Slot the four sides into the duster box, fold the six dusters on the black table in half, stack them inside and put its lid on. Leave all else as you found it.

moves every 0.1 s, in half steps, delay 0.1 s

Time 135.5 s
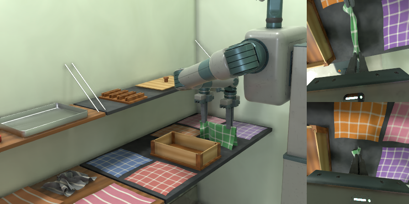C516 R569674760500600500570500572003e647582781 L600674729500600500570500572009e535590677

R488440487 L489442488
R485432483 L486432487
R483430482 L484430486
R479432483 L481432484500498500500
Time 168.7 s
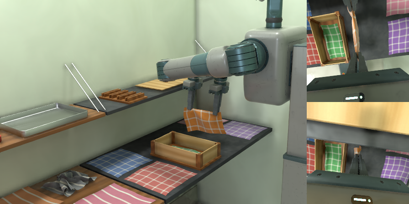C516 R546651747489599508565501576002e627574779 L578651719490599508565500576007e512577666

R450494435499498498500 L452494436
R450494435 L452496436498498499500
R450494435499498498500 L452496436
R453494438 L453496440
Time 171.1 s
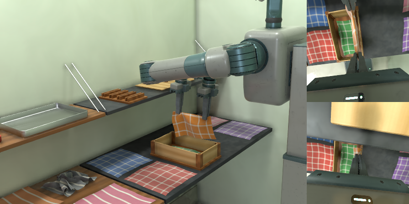C516 R530649727491599506564501576002e606576770 L562650699492599506565501576007e497576650

hold
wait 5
R499500498502500499500 L501500498
R499506496507500504500 L499506496503500505500
R497514495511500512500 L497514497508500508500
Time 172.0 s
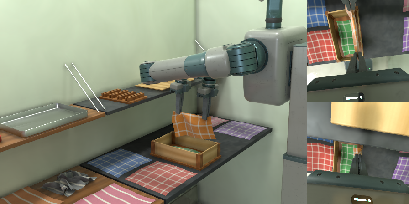C516 R530650727491599506564501577002e606576770 L562650699492599506565501576007e497576650

R497526497514500515500 L498524499511500512500
R499534498515500517500 L500532500514500513500
R503542503511500512500 L505540505
R508546508 L508546508
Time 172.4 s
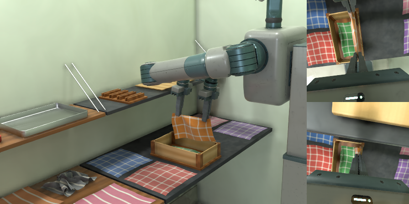C516 R529655727483598514564500576002e607579769 L562654699485598512565500576007e498579651

R511548512 L511548512
R514550513502500501500 L512550513
R511548512 L511550512502500499500
R508548508504500499500 L510550508e510530499
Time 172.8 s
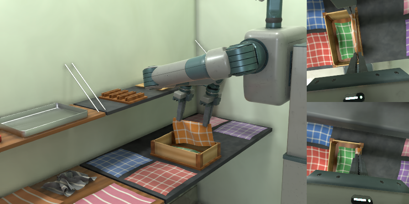C516 R531661729482597515564500576002e609583770 L563661701485598513565500576007e501585652

R504548501505500497500 L504548501505500497500e501528487
R498546494507500494500 L498546492507500496500
R490538484507500494500 L487540483507500494500
R481534474507500496500 L481534474507500494500
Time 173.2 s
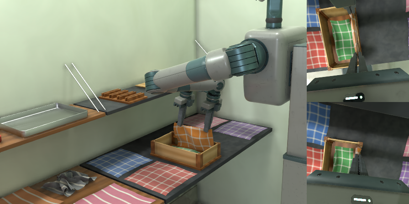C516 R531669730484597517564497576002e607587767 L564669702486598515564497576007e501589649

R475530469507500496500 L477530467507500494500
R474530465505500497500 L474528465
R473530468505500497500 L475530467505500497500
R475532469505500497500 L475532467505500495500
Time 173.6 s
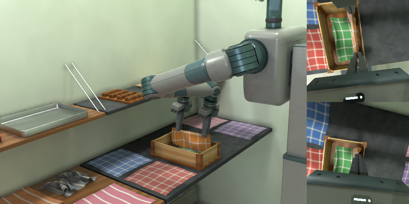C516 R527674725487597521564493576002e601590762 L560674698489598518564493576007e497593641

R475534469505500497500 L475534469505500495500
R477534469507500494500 L475534469507500494500
R477534469 L477534469e478516446
R477532469505500497500 L477534467505500497500e478512446
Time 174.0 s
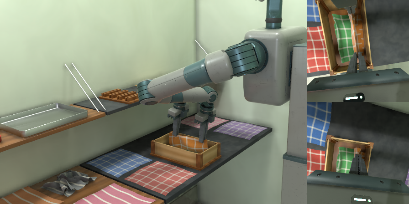C516 R523681720490597524564488576002e594593755 L556680692492597522564489576007e493596632

R475532467505500497500 L477534467505500497500e480512447
R475532469505500497500 L475532469505500497500e479510445
R475532467505500497500 L475532469505500497500
R475532467 L475532467503500497500
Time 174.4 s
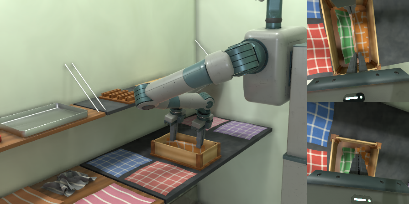C516 R520685716491596526564485575002e588597748 L552685688493597524564486576007e490598624

R475530467504500499500 L474532465503500497500
R475530467504500499500 L475530467
R475528469 L475528469
R478526471 L478526471502500499500
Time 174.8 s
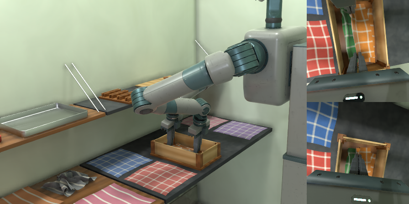C516 R515691711493596528564483575002e583600741 L548690683495597526564483575007e488600616

R482520478 L481522476
R487514483 L487516483
R493508489 L493508489
R498504494
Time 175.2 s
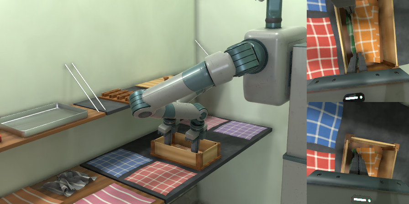C516 R512694708493596529564482575002e581601737 L545694679495596526564483575007e487601611

hold
hold
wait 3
R504498501 L505498503
R505498503
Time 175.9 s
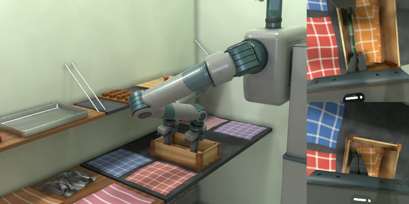C516 R512694707493596529564483575002e581602736 L545694679495596526564483575007e487601610

hold
hold
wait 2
R505492505 L505494505e499492513
R511486510498500499500 L511486510498500501500
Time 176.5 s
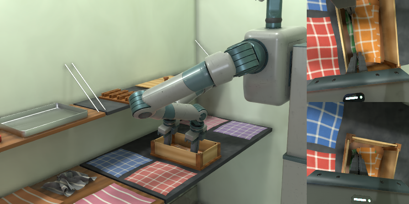C516 R512694707493596528564483575002e581602737 L545694679495596526564483575007e487601611

R515476517 L515476517
R520470522496500501500 L518470520497500503500
R523466525496500501500 L521466524497500503500
R523462525494500502500 L525464524497500503500
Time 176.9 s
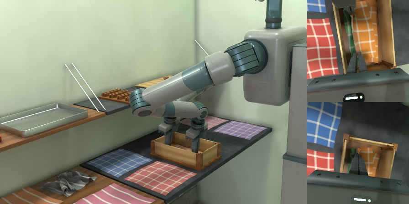C516 R514691710493596527564483575002e584599742 L547691682495597525564484575007e488599616

R524462527494500502500 L523464525495500503500
R523464525494500502500 L523464525495500503500
R523464525495500503500 L523464525495500503500
R523464525495500503500 L525462524495500503500e514478554
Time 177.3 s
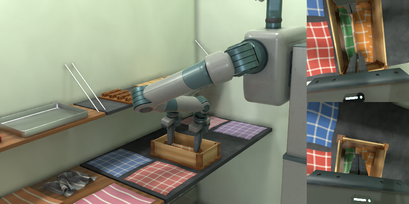C516 R517686714492597524564486576002e588596748 L550685686493597523564487576007e489597624

R523464525495500503500 L525462524493500504500e515476556
R523466525493500504500 L524462527493500504500e517476556
R523466523 L523464525493500504500e519476555
R523466525493500504500 L523464525493500504500
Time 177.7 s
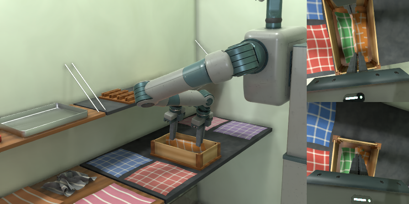C516 R521681718490597521564490576002e593593755 L554680690491598520564491576007e492594632

R523468525493500504500 L526466526495500503500
R526472526493500504500 L526468526493500504500
R528478528492500502500 L528472528493500504500
R528484530492500502500 L528476530493500504500
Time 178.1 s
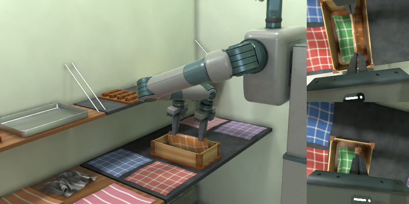C516 R524676722488598517564495577002e599590761 L557675694489598516564494576007e495591640

R528490530492500502500 L528482530493500504500
R526494528 L526486528
R523496523494500502500 L523488523494500502500
R517496516 L517490516
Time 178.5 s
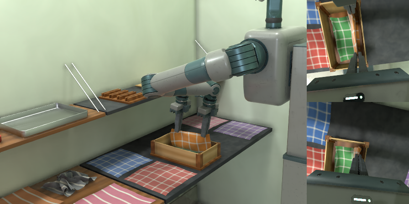C516 R528675727487598513564498577002e606589765 L561672699488598512564499577007e500590648

R511496510 L511494510
hold
hold
hold
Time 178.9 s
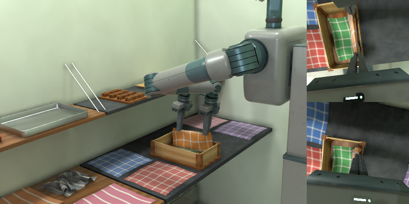C516 R530674729486598512564499577002e608589767 L563672701487599511564500577007e501590649

hold
hold
L501498496
R499498496
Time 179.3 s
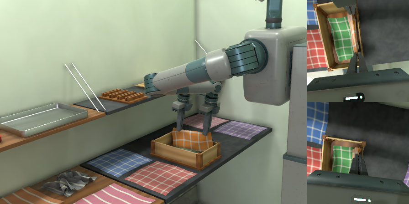C516 R530674729486598512564499577002e608589767 L563672701487599511564500577007e501590649

R499498496501500502500
hold
hold
hold
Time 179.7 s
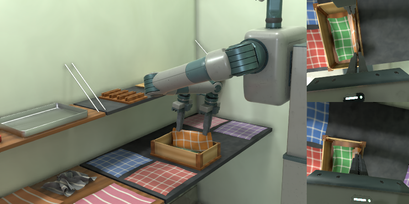C516 R530674728486598512564500577002e608589767 L563672701487599511564500577007e501590649

hold
hold
hold
hold
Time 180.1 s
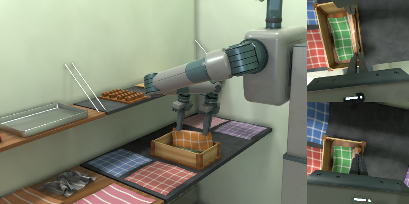C516 R530674728486598512564500577002e608589767 L563672701487599511564500577007e501590649

hold
hold
R501506498 L499506498
R501512496502502499500 L499512496502500499500
R498520492503502497500 L495518489504502499500e490506484
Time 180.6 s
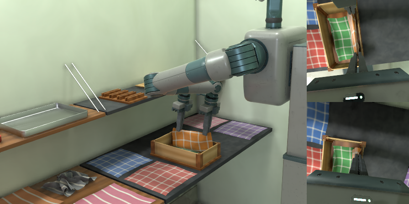C516 R530675728486598512564500577002e608589766 L563672701487599511564500577007e501590649

R492522486507502496500 L489520482506502498500
R487522481507502494500 L484522477507502496500
R484520477507502494500 L481522474507502496500
R484520477507502496500 L479524475507502494500
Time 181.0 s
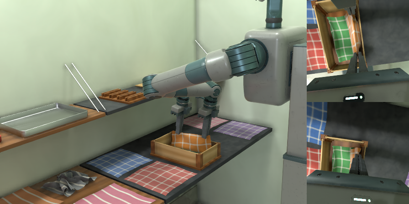C516 R528679726489598515565496576002e603592763 L561676698489598514565496576007e498592644

R484520477507504496500 L479526475507502496500
R484522477507504496500 L481526474507502496500
R484522479507504496500 L481528474507504496500
R484522479507502496500 L481528476507504496500
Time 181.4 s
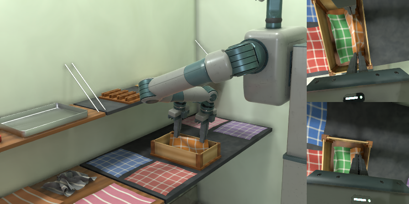C516 R525682723491598519566491574002e598594758 L557680694491598518566492575007e495595637

R484522479508502498500 L481528476507504496500
R484522477508502498500 L483528475505502497500
R484522477505502497500 L481528476505502497500e480508454
R484522477507502496500 L481526474507502496500e481506453
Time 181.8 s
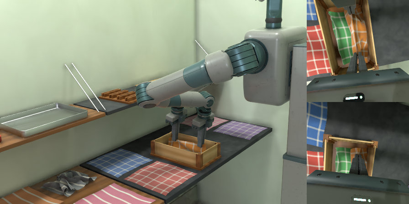C516 R523686720493597523567487573002e593596753 L554685691494597522567488573007e492597629

R484520479507502496500 L479526475507502496500e480506449
R484520479507502496500 L481526474507502496500
R484520477507504496500 L481524474507502496500
R484520477507504496500 L481524474507504496500
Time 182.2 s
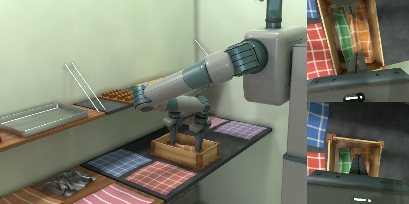C516 R520690717496596527568483572002e588598747 L551689687496597525568484572007e489599621

R483520475508504498500 L479524475507504496500
R484518477507502496500 L481522476507502496500
R485516481507500496500 L484520477507502494500
R488512485507500496500 L487516481507500494500
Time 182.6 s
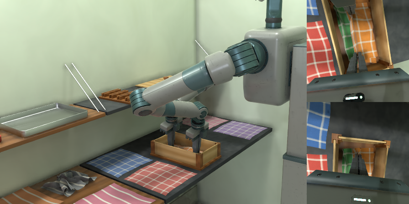C516 R517693713499595530568479570002e583600740 L548693683499596529568479570006e487600613

R493508489505500497500 L490510486
R496504493 L496506493503500497500
L499502496
hold
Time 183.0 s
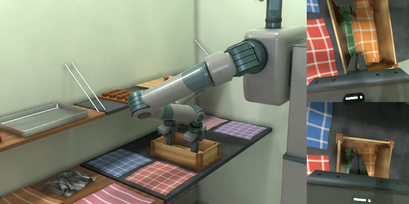C516 R516694712500595532568476569002e580601737 L546694681501595531568476569006e486601608

hold
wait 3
L504498501
hold
hold
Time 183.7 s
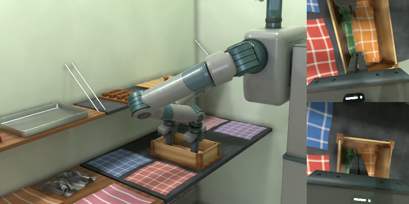C516 R516695712500595532568476569002e580601736 L546694681501595531568476569006e486601608

R506498500 L504498501
R508498500 L506498498
R512498499500502500500 L510498497
R516498498 L514498496500502500500
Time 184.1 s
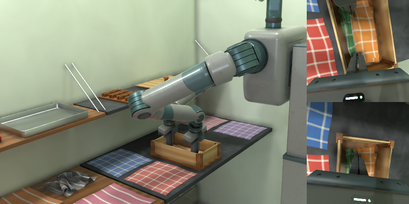C516 R516694712500595532568476569002e581601737 L547694681501595531568476569006e486601608

R518496497 L517496495
R518496497501502498500 L517496495e500498508
R516496498 L513498495500502500500
R512498499 L510498497
